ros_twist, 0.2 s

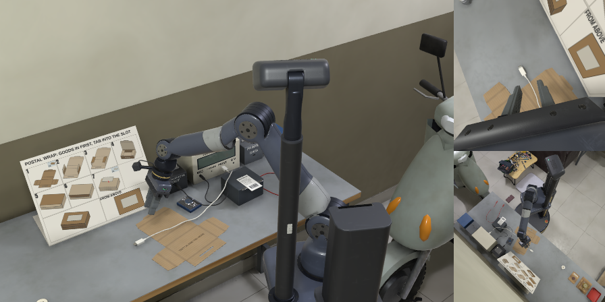R 321 531 117, -13 37 -92, 95 30 -1, 34. Base. Camera -1135 433 1241, 84 -10 -53, -12 -99 -2

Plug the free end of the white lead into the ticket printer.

twist: {linear: {x: -0.095, y: 0.095, z: -0.114}, angular: {x: 0.02, y: -0.03, z: 0.58}}
gripper: {position: 0.034}
cmd_vel: {linear: {x: 0.000, y: 0.000}, angular: {z: 0.00}}
